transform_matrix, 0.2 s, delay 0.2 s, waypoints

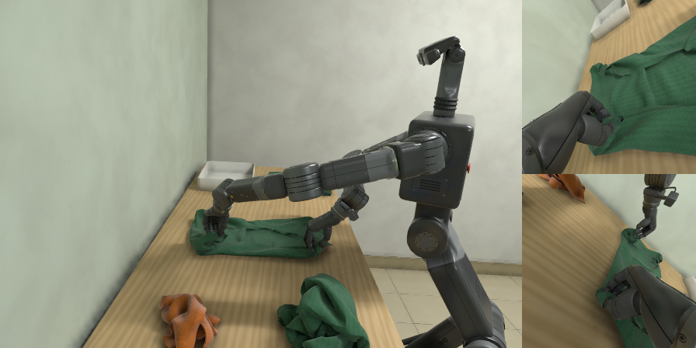R 305 154 48, 3 1 -100, 90 44 3, 1, tips 16 45 121, 21 61 125, 3 61 125, -13 56 122, -28 57 109. L 627 272 63, 0 1 -100, -78 63 0, 0, tips 15 -45 121, 16 -59 125, 4 -58 125, -13 -53 122, -28 -54 110. Base. Camera -83 1329 678, 45 -85 -29, -88 -48 5
right matrix: -0.437 0.899 0.028 0.305 0.899 0.437 0.009 0.154 -0.004 0.029 -1.000 0.048; gripper: 0.001; thumb: 0.016 0.045 0.121; index: 0.021 0.061 0.125; middle: 0.003 0.061 0.125; ring: -0.013 0.056 0.122; little: -0.028 0.057 0.109
left matrix: -0.626 -0.779 0.000 0.627 -0.779 0.626 0.006 0.272 -0.004 0.004 -1.000 0.063; gripper: 0.000; thumb: 0.015 -0.045 0.121; index: 0.016 -0.059 0.125; middle: 0.004 -0.058 0.125; ring: -0.013 -0.053 0.122; little: -0.028 -0.054 0.110
base: 0.000 0.000 0.000

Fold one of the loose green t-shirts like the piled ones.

right matrix: -0.436 0.900 0.029 0.316 0.900 0.435 0.010 0.119 -0.003 0.031 -1.000 0.101; gripper: 0.000; thumb: 0.020 0.073 0.105; index: 0.020 0.041 0.117; middle: 0.004 0.050 0.121; little: -0.028 0.058 0.109
left matrix: -0.626 -0.780 -0.002 0.619 -0.780 0.626 0.005 0.274 -0.003 0.004 -1.000 0.111; thumb: 0.020 -0.072 0.105; index: 0.019 -0.037 0.116; middle: 0.005 -0.047 0.120; ring: -0.012 -0.052 0.122
